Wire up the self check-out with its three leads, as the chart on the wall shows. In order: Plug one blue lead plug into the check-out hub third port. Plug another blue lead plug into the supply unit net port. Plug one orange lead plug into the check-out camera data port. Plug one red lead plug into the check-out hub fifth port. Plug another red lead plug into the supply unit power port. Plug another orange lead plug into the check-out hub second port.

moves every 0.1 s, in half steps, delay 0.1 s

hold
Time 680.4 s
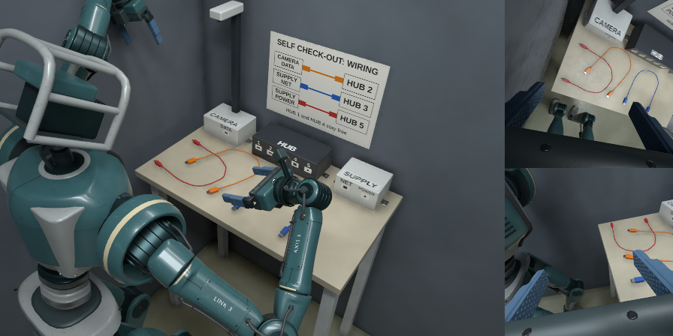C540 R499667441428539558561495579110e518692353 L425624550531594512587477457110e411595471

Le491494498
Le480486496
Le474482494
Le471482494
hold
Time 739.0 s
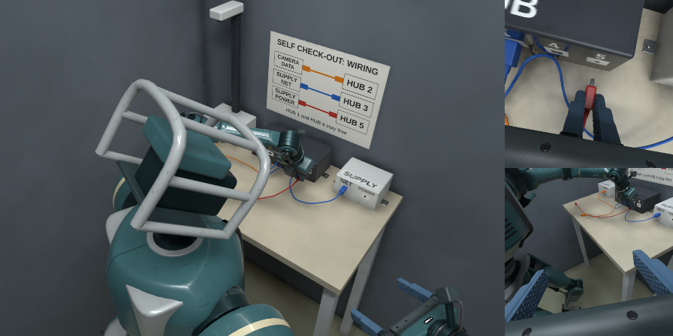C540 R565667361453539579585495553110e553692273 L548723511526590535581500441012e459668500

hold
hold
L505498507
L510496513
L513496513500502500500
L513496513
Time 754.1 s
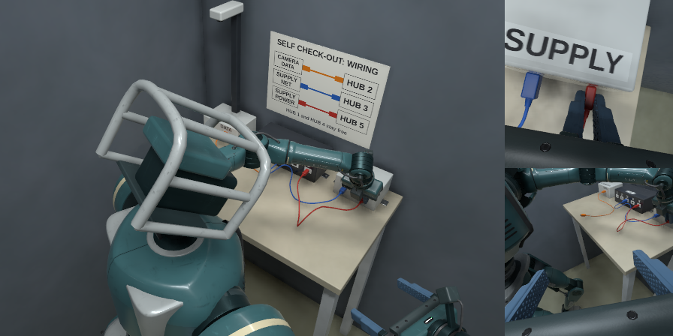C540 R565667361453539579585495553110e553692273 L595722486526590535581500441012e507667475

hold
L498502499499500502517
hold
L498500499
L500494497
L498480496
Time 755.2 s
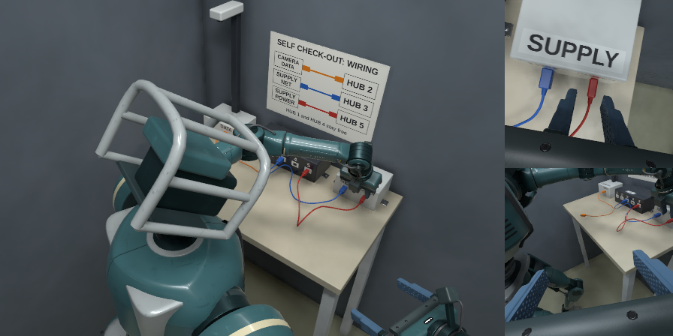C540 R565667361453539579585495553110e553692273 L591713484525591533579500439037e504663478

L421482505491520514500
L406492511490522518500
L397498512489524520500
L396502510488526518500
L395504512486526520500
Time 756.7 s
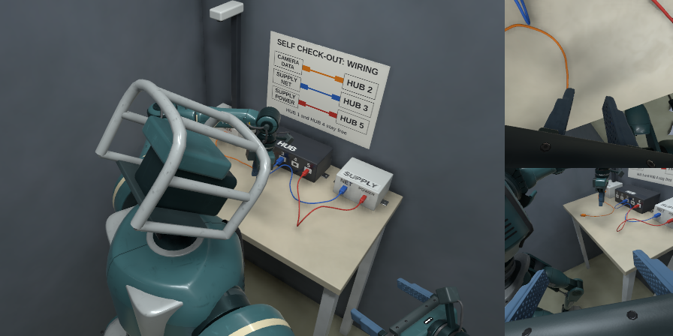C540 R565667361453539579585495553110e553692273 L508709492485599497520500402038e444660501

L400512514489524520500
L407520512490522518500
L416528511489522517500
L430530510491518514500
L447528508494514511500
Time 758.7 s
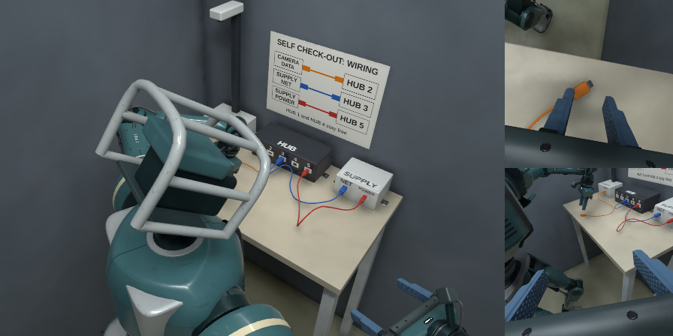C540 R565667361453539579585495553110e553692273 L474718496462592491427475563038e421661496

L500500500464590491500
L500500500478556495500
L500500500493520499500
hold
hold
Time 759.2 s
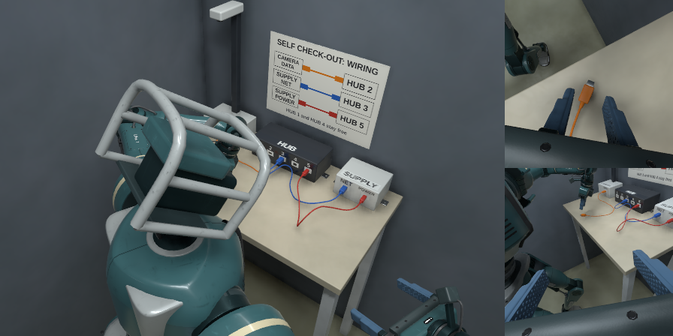C540 R565667361453539579585495553110e553692273 L474718496462592491478500598038e421661496

L500512500500498500496
L500526500500496500500
L498540499
L497548500500498500500
L500544500500498500500
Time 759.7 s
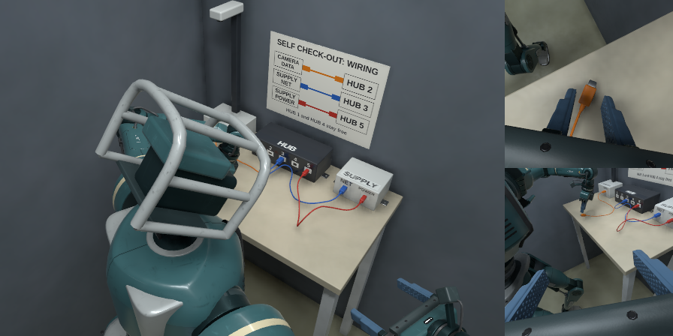C540 R565667361453539579585495553110e553692273 L474725496462592491476500597034e421662496

L500536500
L500524500
L500512500
hold
L500502500500500500466
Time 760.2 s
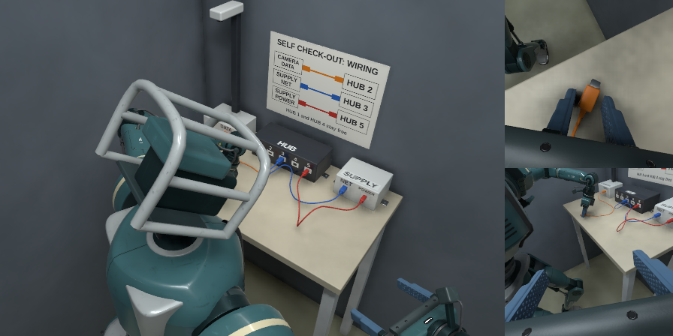C540 R565667361453539579585495553110e553692273 L474732496462592490476500597034e423663496

hold
hold
hold
hold
hold
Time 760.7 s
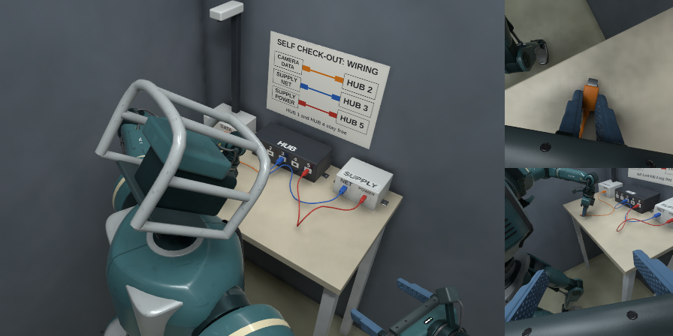C540 R565667361453539579585495553110e553692273 L474732496462592491476500597017e423663497

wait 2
L498496499500498500500
L498488499500496500500
L500480500500492500500
L501476498500486500500
L501474498500478500500
L501474498500470500500
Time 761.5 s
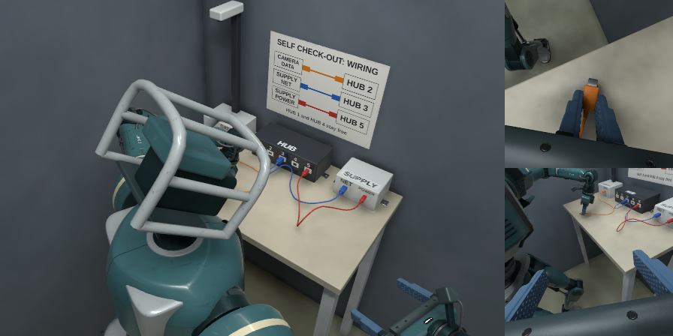C540 R565667361453539579585495553110e553692273 L474728496463592488469500595017e422662496

L501478498500466500500
L503480497498464499500
L506480499498464499500
L509480502500464500500
L510482503500464500500
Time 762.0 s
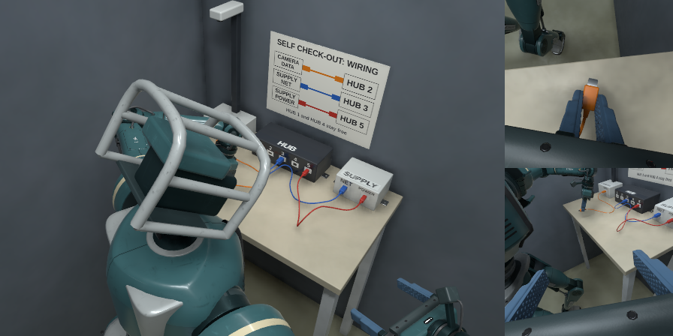C540 R565667361453539579585495553110e553692273 L475723495468592478443500582017e419661495

L509482505500464500500
L511482506500464500500
L512484505500464500500
L512484505500464500500
L512482507498464499500
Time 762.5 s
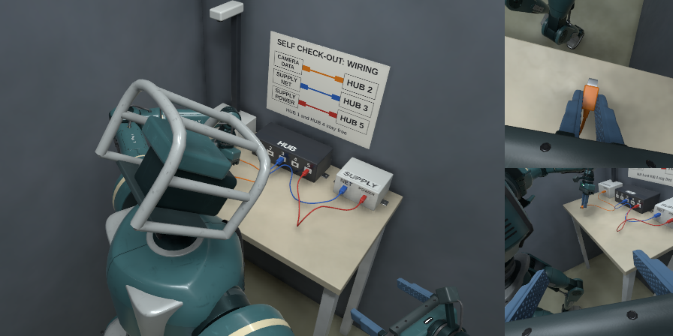C540 R565667361453539579585495553110e553692273 L478717497478592468416500555017e418660495

L512482507498464499500
L511484506500464500500
L512484507500464500500
L513482506500464500500
L513484506500464500500
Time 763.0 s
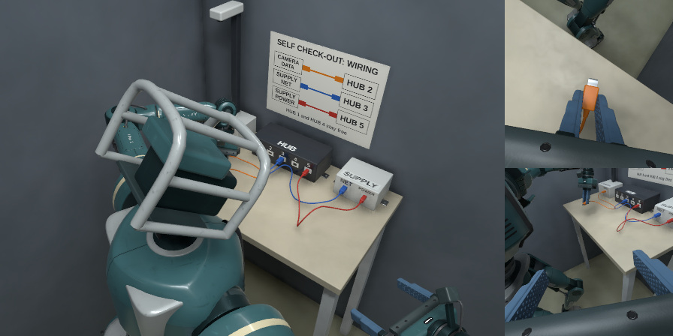C540 R565667361453539579585495553110e553692273 L481712498491592462403500523017e416659494

L514488509500464500500
L517492511500464500500
L518494512500464500500
L519498515498464499500
L519500515498464499500
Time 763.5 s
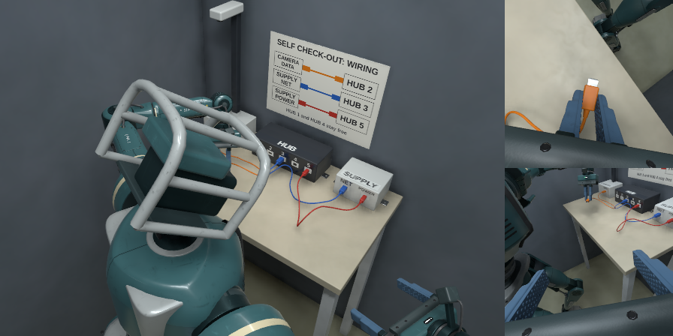C540 R565667361453539579585495553110e553692273 L486709501505592462401500487017e414658493

L520500514500464500500
L520500514500464500500
L519500515500464500500
L519500515500464500500
L519500515501464498500
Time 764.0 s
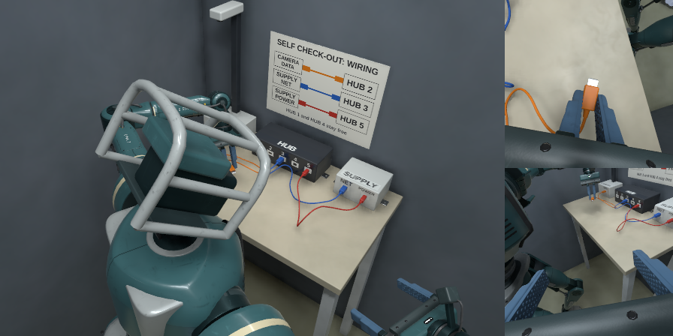C540 R565667361453539579585495553110e553692273 L491709505518592465411500454017e413658493

L519500515501464498500
L519498515500464500500
L517498517500464500500
L517500517500464500500
L519500515500464500500
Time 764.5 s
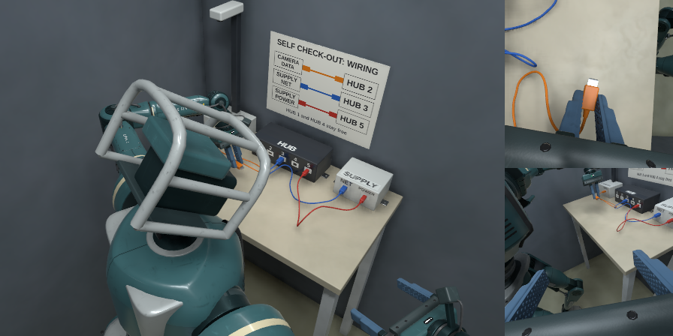C540 R565667361453539579585495553110e553692273 L496709510529592474433500426017e412658492

L520500516500464500500
L519500518500464500500
L517500517500464500500
L516500516500464497500
L517500517501464498500
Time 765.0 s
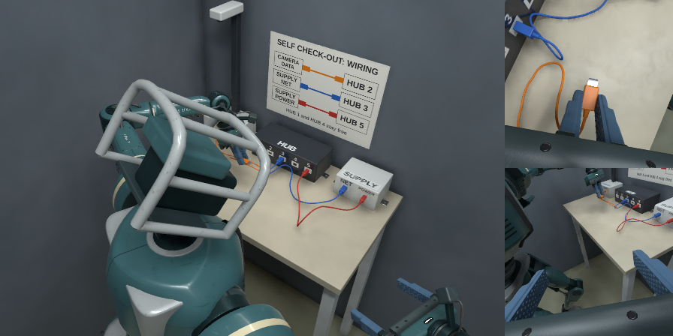C540 R565667361453539579585495553110e553692273 L501709514535592484459500409017e413658492

L516500518500462500500
L517500517500464500500
L517500517500464500500
L516500516500464500500
L514502517500464500500
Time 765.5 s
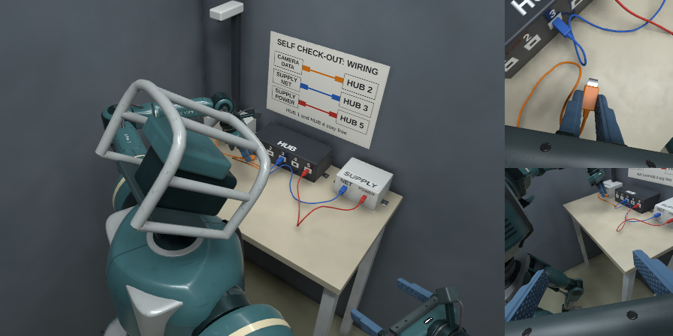C540 R565667361453539579585495553110e553692273 L505709519539592498493500400017e414658493

L513506516500464500500
L513508516500464500500
L513510516500464500500
L510512516498462499500
L510512516500462500500
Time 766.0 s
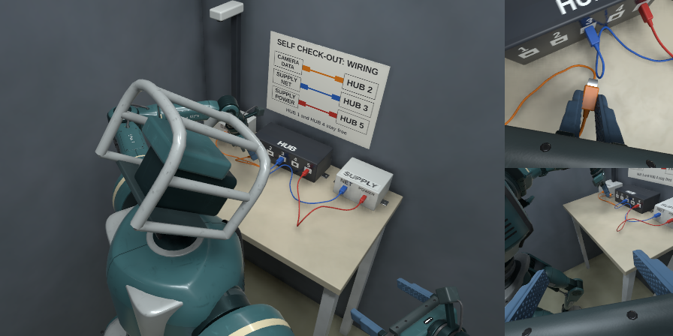C540 R565667361453539579585495553110e553692273 L510711524537592513532500405017e418660495

L511512515500464500500
L511512515500464500500e519502508
L510512513500464500500e521502509
L509512515500464500500e521506509
L510514516500466500500e525506510
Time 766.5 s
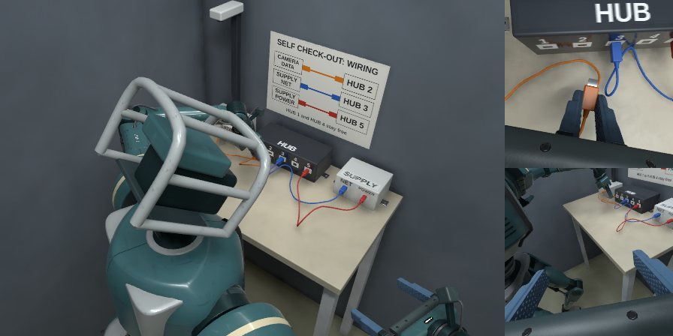C540 R565667361453539579585495553110e553692272 L512714528530592525563500422017e423661497

L512516517500472500500
L511522515500478500500
L510528513500486500500
L508524512500492500500
L505514507
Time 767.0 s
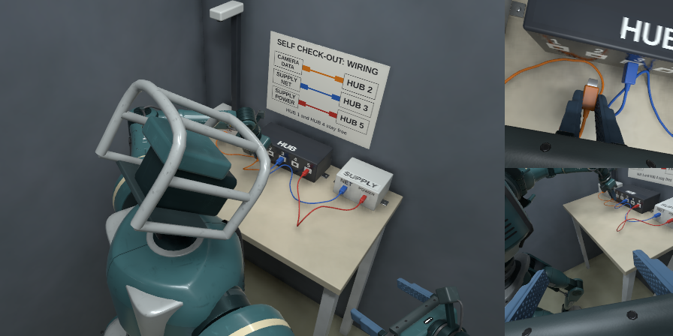C540 R565667361453539579585495553110e553692273 L515720532523592531580500440017e430663499

hold
hold
hold
L503504503
L503508505
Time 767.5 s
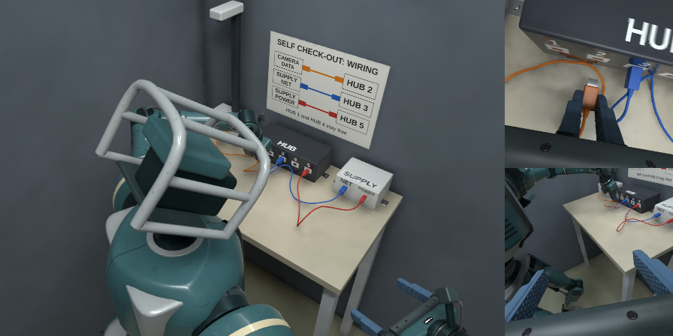C540 R565667361453539579585495553110e553692273 L516722533523592532581500441017e431664499

L502508504
hold
hold
hold
L506498505
L513496513
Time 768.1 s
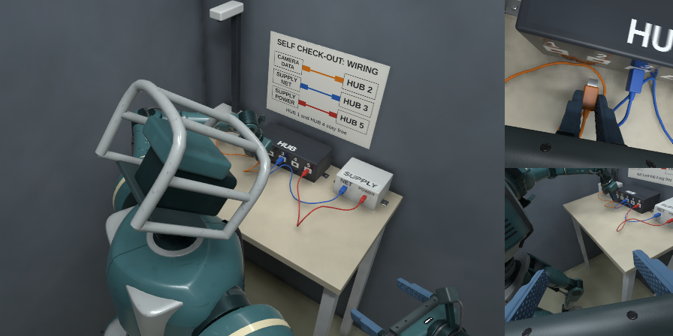C540 R565667361453539579585495553110e553692273 L516723534523592532581500441017e431664499

L514496517
L513496516
L510498513
L507498511
L505500507
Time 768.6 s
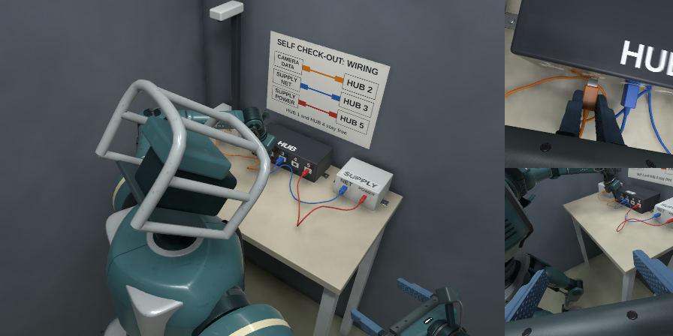C540 R565667361453539579585495553110e553692273 L520722538523592531580500441017e435665500

L505502504
L503504503
L503502505
L505502507
L508502509
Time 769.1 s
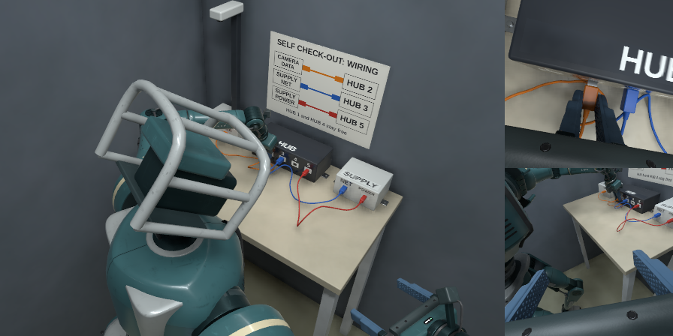C540 R565667361453539579585495553110e553692273 L520722539523592531581500441017e436665500

L511502515
L513502516
L511502515
hold
L505502507
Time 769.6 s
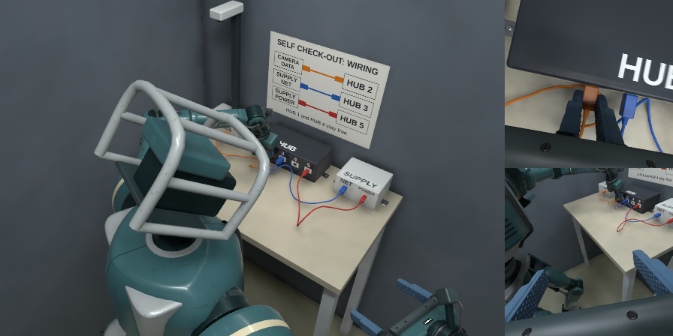C540 R565667361453539579585495553110e553692273 L521722540522593531581500441017e439666500

L502502501
L498502499
L498502496
hold
hold
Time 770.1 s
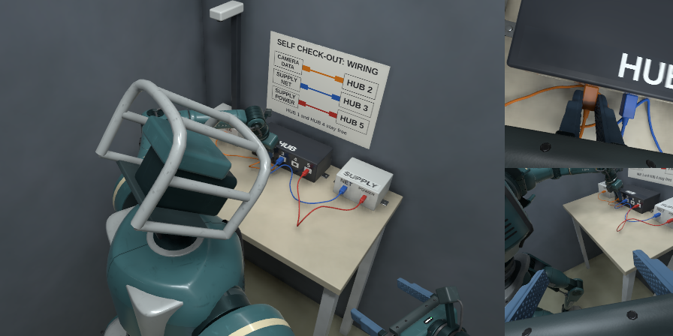C540 R565667361453539579585495553110e553692273 L521723540523592532581500441017e437666500

L498500499500500500517
L500500500
L500498500
L498494499
L497484495
L494472492
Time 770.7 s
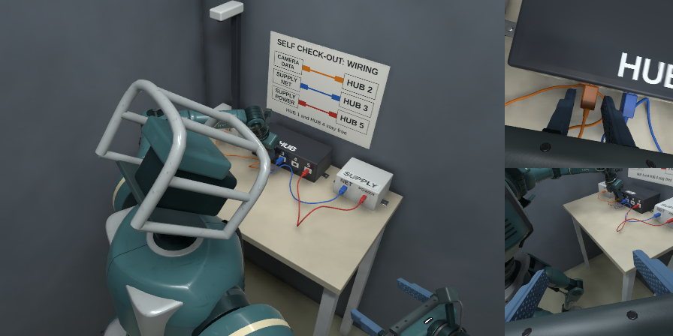C540 R565667361453539579585495553110e553692273 L521722540523592532581500441034e437665500

L488458483
L484446472499500502526
L478438461
L474434450
L469434443500500500500
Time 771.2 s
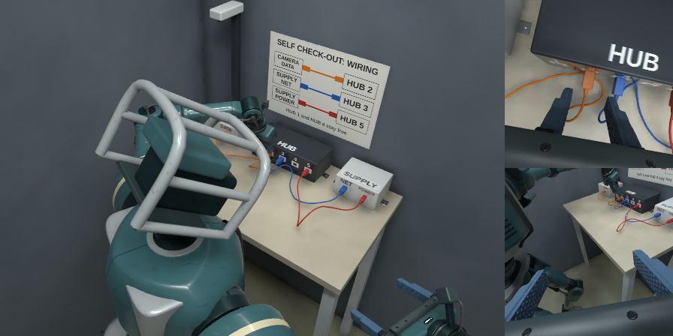C540 R565667361453539579585495553110e553692273 L518709534523592532581500441047e432662499

L470436439
L472444443
L477454453
L483468468
L489480478
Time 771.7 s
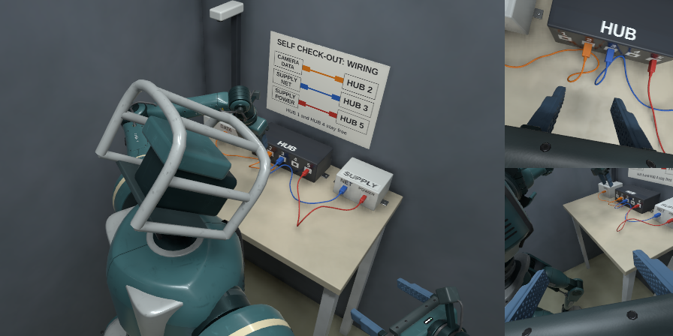C540 R565667361453539579585495553110e553692273 L510693519523592532581500441060e424659497

L493490489
hold
hold
hold
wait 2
L503500500
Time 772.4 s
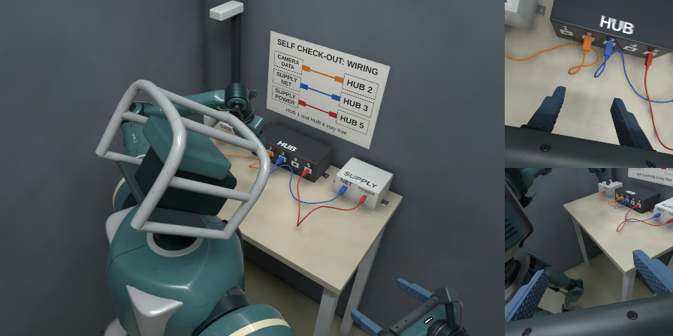C540 R565667361453539579585495553110e553692273 L508690516523592532581500441060e423659497

hold
hold
hold
hold
hold
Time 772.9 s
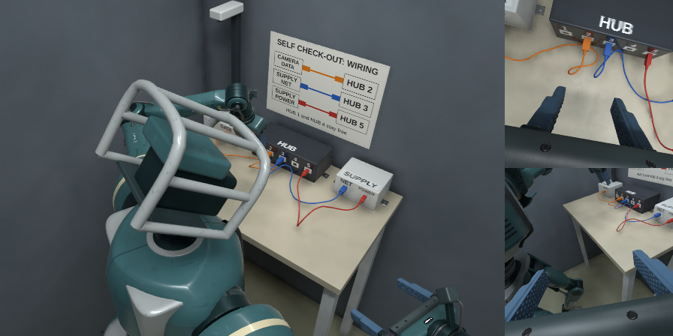C540 R565667361453539579585495553110e553692273 L509690516523592532581500441060e424659497

hold
hold
hold
hold
